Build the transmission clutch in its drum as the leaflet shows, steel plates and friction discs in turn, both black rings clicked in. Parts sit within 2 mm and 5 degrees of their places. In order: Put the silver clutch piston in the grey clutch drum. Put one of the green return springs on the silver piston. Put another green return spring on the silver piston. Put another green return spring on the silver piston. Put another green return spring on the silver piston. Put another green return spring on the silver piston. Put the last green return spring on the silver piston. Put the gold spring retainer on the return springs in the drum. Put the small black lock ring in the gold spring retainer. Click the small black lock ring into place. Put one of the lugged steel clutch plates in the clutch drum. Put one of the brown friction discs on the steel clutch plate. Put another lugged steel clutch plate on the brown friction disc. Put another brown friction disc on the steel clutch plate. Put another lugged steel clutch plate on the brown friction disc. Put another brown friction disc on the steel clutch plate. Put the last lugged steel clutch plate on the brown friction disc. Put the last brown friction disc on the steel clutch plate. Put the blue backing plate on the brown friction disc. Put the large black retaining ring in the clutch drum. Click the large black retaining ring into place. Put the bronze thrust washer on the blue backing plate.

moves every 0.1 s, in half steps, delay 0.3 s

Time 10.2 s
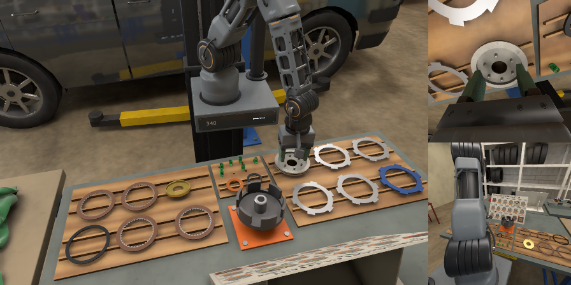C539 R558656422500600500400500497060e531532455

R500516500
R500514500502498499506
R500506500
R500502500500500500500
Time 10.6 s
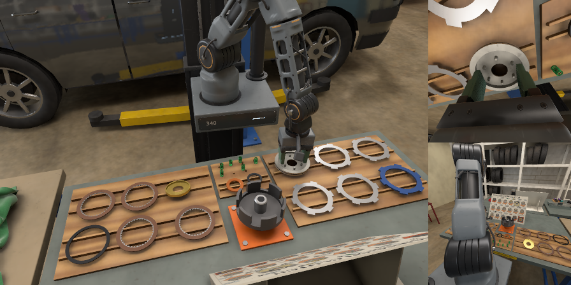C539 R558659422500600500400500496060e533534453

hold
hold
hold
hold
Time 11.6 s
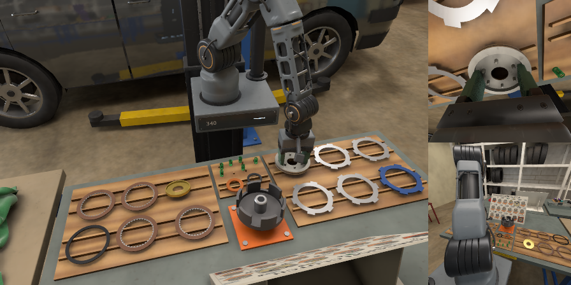C539 R558657422500600500400500496063e532533454

R463432440500474500500
R457430433500472500500
R454438430500472500500
R449456421498472501500
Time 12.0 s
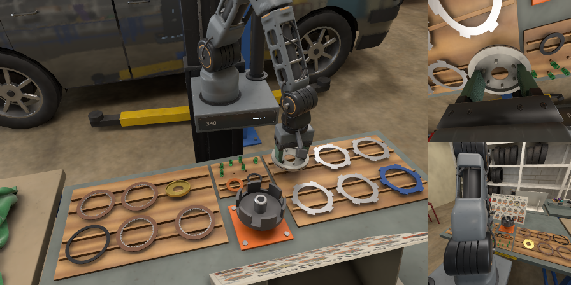C539 R550642410500600501403501477063e523528457

R448472415498472501500
R445488411501472502500
R444498410501472502500
R445504411498472501500
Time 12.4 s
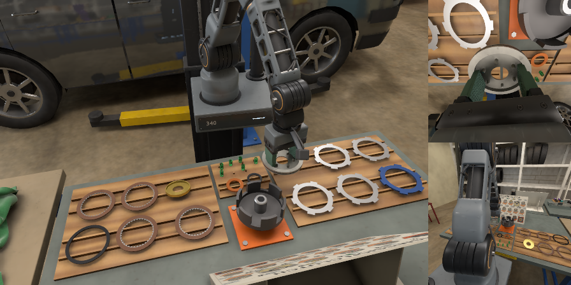C539 R540634394501600501409501459063e517528454

R449506421498472501500
R463506440498476501500
R477508461500482500500
R489504482500488500500
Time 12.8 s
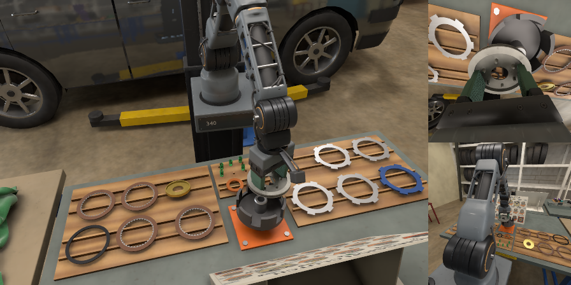C539 R528634375500600501420501440063e513535442

R496500495498496501500
hold
hold
R502512499
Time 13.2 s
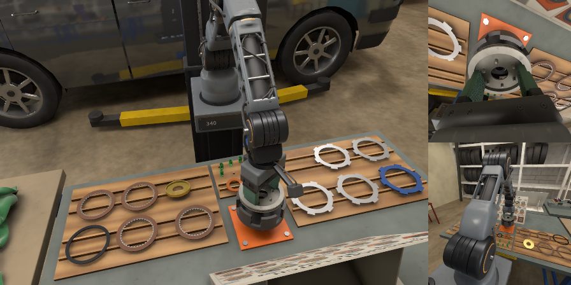C539 R525635370500600501426501433063e512538439

R502522499
R502522499
R500516500
R501516502
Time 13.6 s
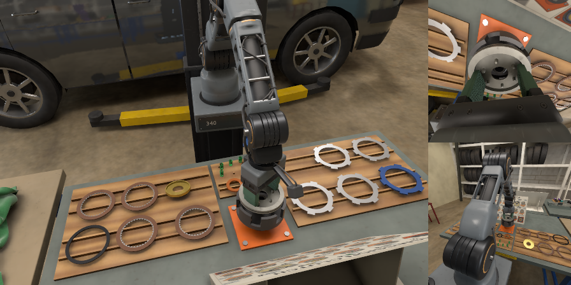C539 R525638370500600501426500433063e512539438

R500522500
R500528500
R500530500
R500526500
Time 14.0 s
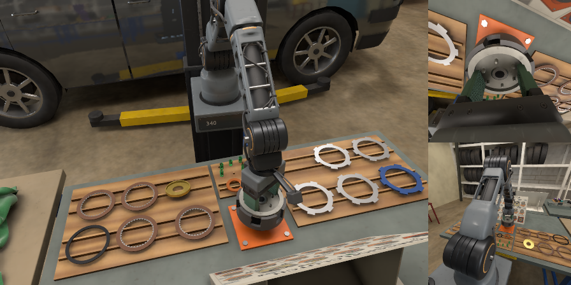C539 R526642370500600501426500433063e513541436

R500520500
R500514500
R500510500
hold
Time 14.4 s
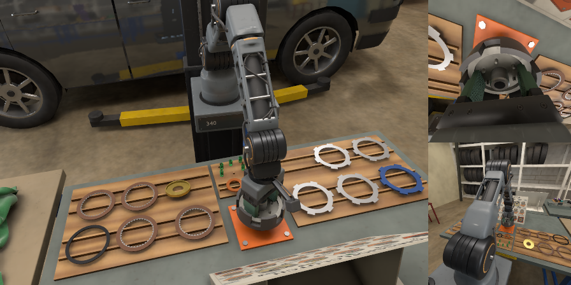C539 R526649370500600500426500433063e513543434

hold
R500500500500500500497
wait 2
R500500500500500500508
hold
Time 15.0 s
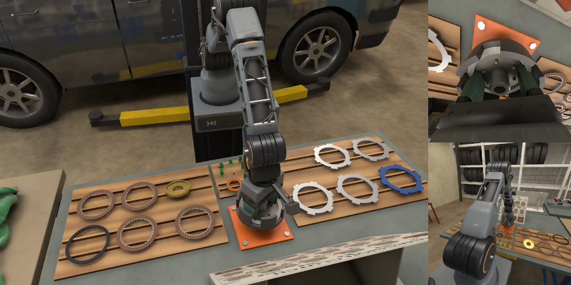C539 R526650370500600501426501433063e513544433

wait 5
R498492501
R498484501
R500474500
R500468500
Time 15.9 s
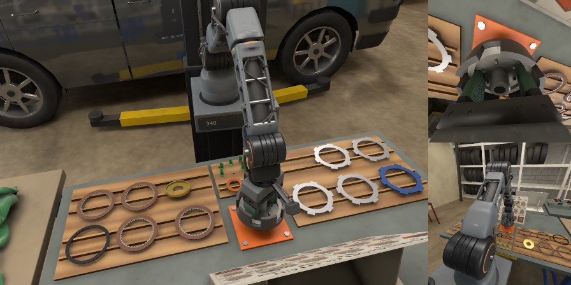C539 R526649370500600501426501433061e513544433

R500458500
R497454505500500500460
R485462529500500500460
R471476554500500500460
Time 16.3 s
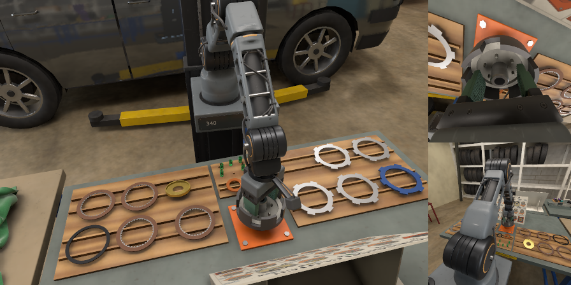C539 R526643370500600501426501433061e512540436

R460488573
R453498585500500500467
R452508590
R453518587
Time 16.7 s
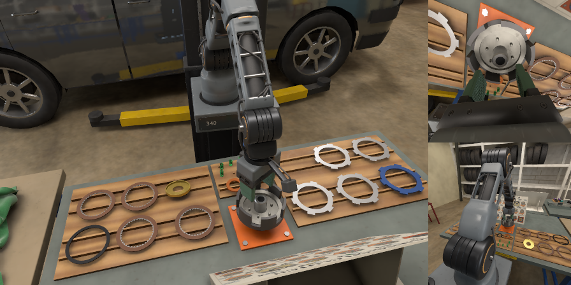C539 R521636378500600500426500433049e509532445

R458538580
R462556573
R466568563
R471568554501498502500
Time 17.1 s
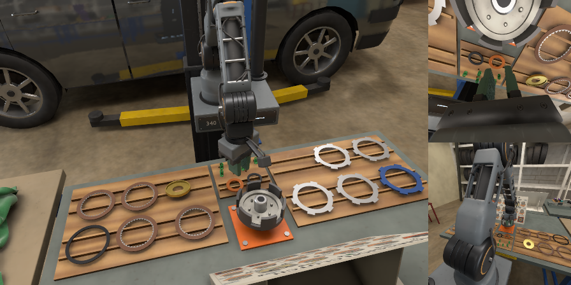C539 R511639397501600500426500433020e505526455

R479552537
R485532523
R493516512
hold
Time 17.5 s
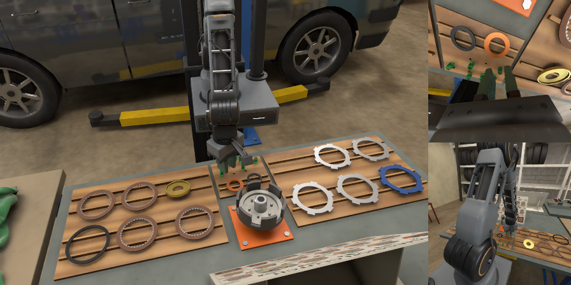C539 R504653410500600500427500432020e502528450

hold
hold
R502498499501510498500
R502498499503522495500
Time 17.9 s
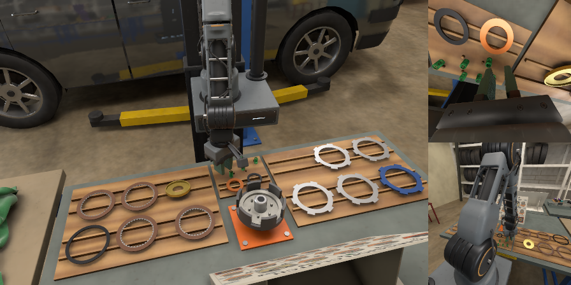C539 R502656412500600500427500432020e502529449

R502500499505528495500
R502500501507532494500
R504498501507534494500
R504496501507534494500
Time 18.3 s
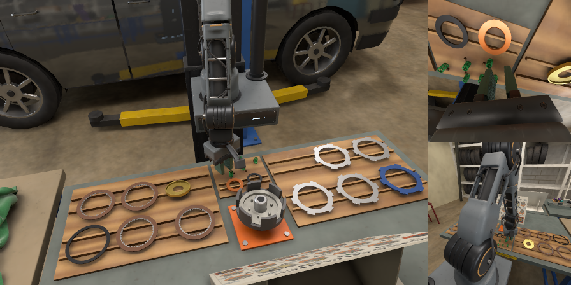C539 R503656412503600502418503443020e501529449

R504496501507532494500
R506496500507534494500
R507496502507534494500
R507496502509532493500
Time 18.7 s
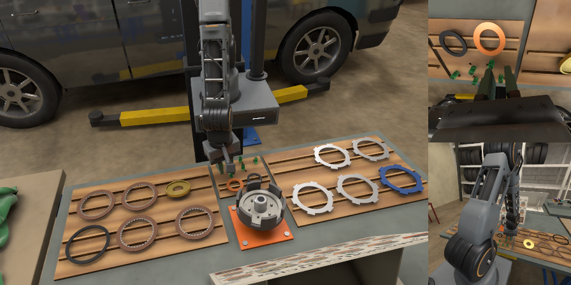C539 R504655413508599506406510466020e501529448

R507494502509532495500
R509494502509534495500
R509494502509534495500
R509492502510532497500
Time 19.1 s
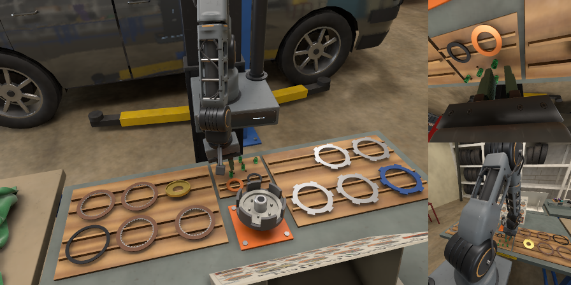C539 R505654413514599509401515492020e500529448

R509492502512532497500
R511492501512532497500
R509494502512532497500
R509494502512532497500
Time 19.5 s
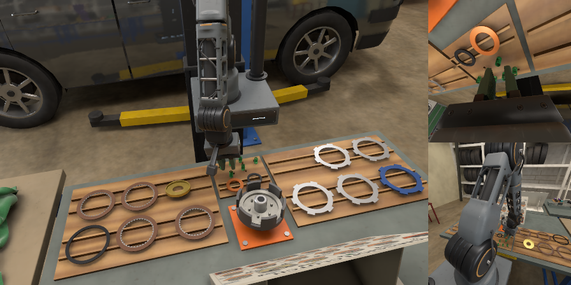C539 R507652414519597512403517518020e500529449

R509494502512532497500
R506494500512532497500
R506496500514532498500
R504496501514532498500
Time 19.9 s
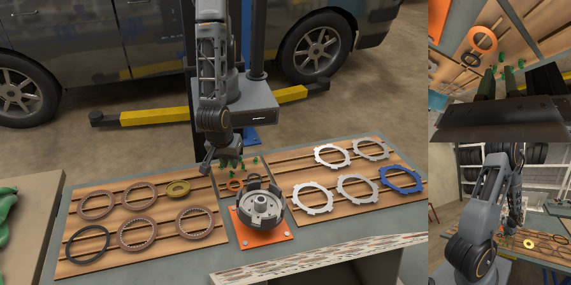C539 R510651414525595516413515546020e499529448

R505496503514530498500
R505496503514530498500
R504498501515530500500
R504498499516530500500
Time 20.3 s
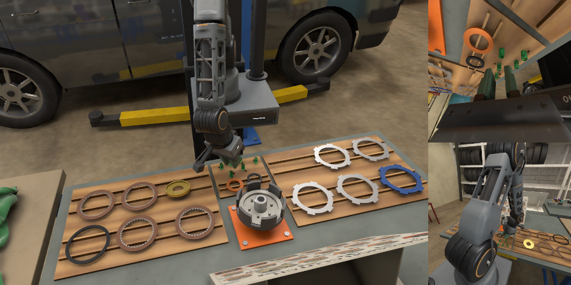C539 R510650414530594519425511565020e499530448

R502498499514528498500
R501502502510522499500
R501524502506512500500
R500542500
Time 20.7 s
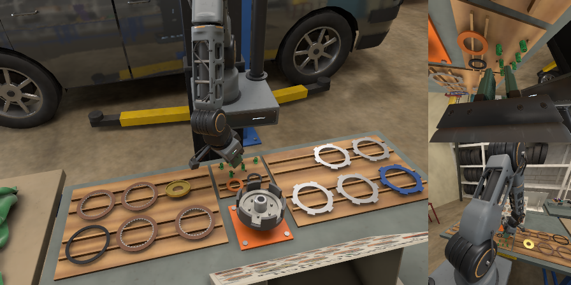C539 R511650414535591522442503581020e498531446

R500530500
hold
R500500500
hold
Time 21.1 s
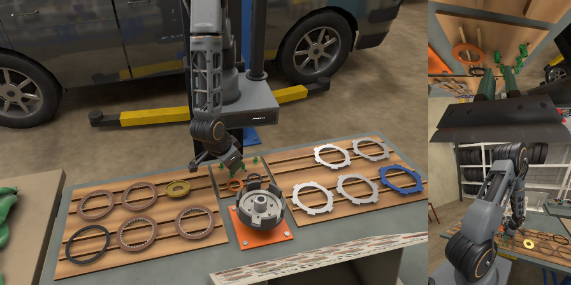C539 R511656414536590523446500584020e497535442

R500500500500498500500
R500500500496490501500
R500500500493480504500
R502500501489474507500
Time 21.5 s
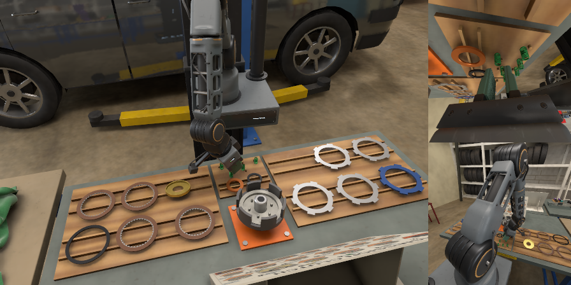C539 R511656415536591523445500584020e497535442

R505500503488470508500
R505500505487466506500
R505500505487466506500
R508500506488468508500
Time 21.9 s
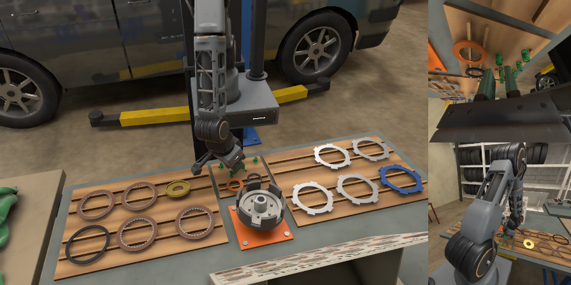C539 R512656415528593522431503572020e500533443

R512500505488468508500
R514500506487468506500
R514500506487466506500
R512500507488466508500
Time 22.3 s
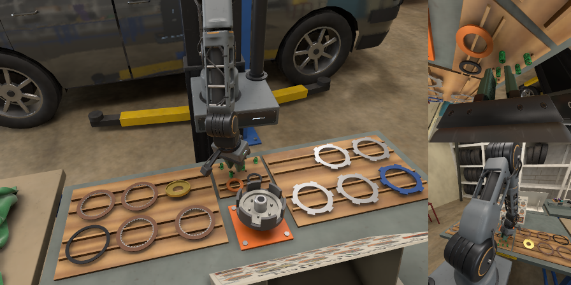C539 R514656416518597519415506552020e503532445

R512500505488468508500
R512500505487468506500
R509500504487468506500
R507500502488468508500
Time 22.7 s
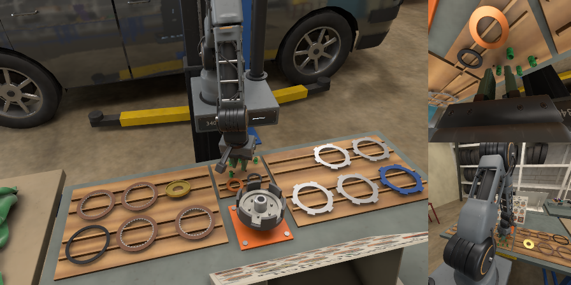C539 R517656417509599512404505528020e507530448

R504500501488468508500
R502500499489472505500
R500500500493476504500
R500498500497486503500
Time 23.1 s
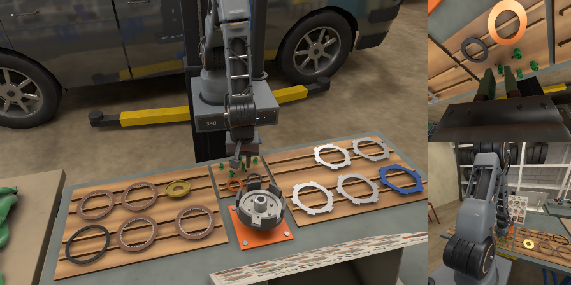C539 R518656418502600504400502502020e510529451

R502498499498496501500
R500500500
hold
hold
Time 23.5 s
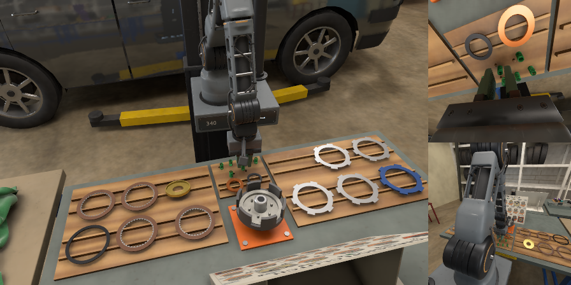C539 R518656418500600500400500491020e511528452

hold
R500510500
R500518500
R500522500
R500520500
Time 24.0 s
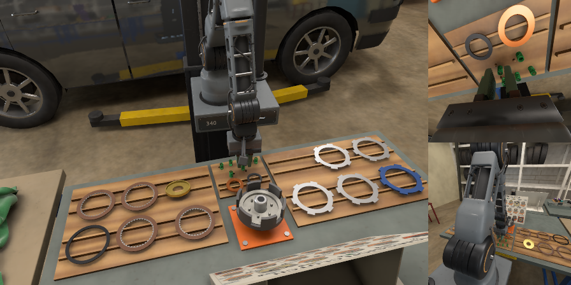C539 R518657418500600500400500491020e511529451

R500512500
hold
hold
R500500500500500500489
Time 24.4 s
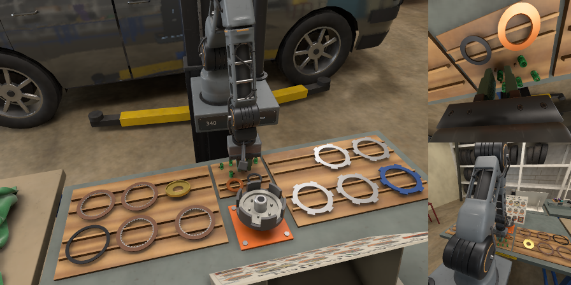C539 R518661418500600500400500491020e512531447

hold
hold
hold
hold
hold
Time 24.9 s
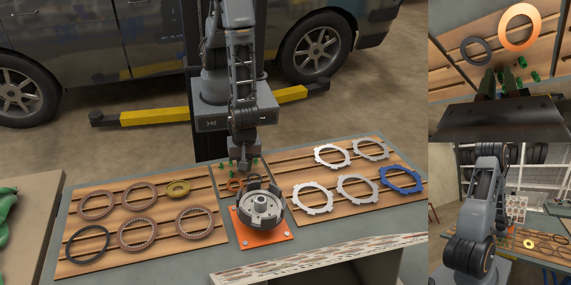C539 R518661418500600500400500491012e512531447

R500498500500500500497
hold
R500500500
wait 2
R500490500
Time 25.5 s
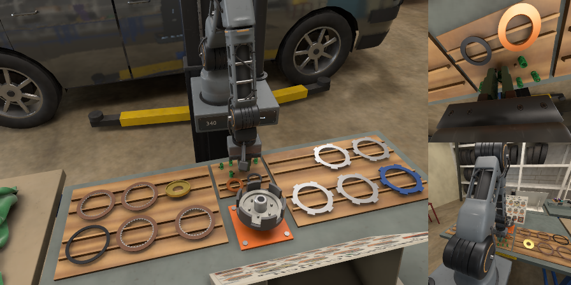C539 R518661418500600500400500491011e512531447

R500480500
R500468500
R500464500500498500500
R504464491500490500500
R507468479500480500500
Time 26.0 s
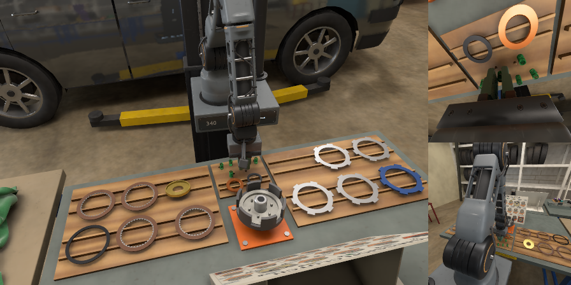C539 R518656418500600500400500491011e511528451

R510464470500470500500
R511458466500466500500
R512452461500464500500
R514452461500464500500
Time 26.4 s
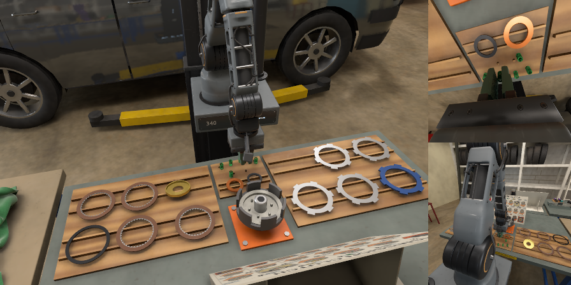C539 R520649414500600500403500477011e510525456

R516454458500464500500
R515458455500464500500
R515466450500464500500
R518474445500464500500
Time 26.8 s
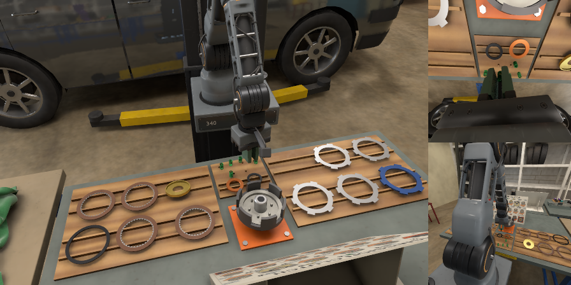C539 R523638405500600500413500451011e510524459

R522484442500464500500
R521492440500464500500
R519496439498464501500
R519500439498464501500
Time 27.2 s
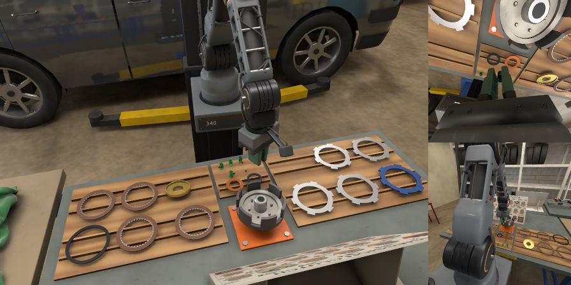C539 R527632393500600500430500429011e511526455

R521502440500464500500
R522506442500464500500
R518510452498466501500
R512514461498466501500
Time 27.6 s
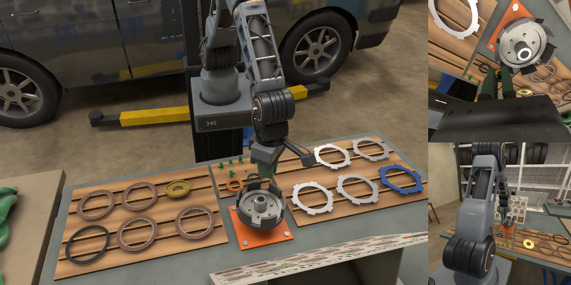C539 R532632380500600501452500412011e514532446

R506516478500468500500
R502514491500474500500
R501506498498486501500
hold
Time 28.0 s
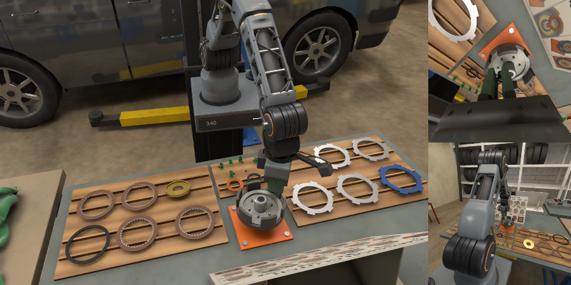C539 R535635371499600501477500403011e516538440

hold
hold
R498514501
R498528501501500498500
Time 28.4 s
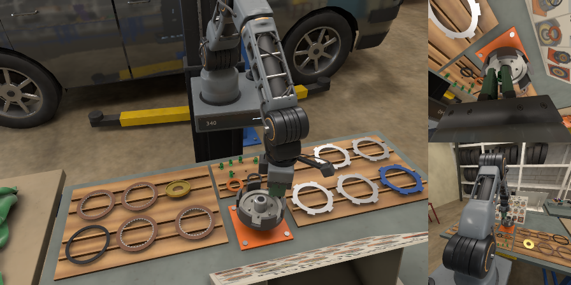C539 R535636371499600500483500401011e516538439

R500530500
R500526500
R500522500
R500522500
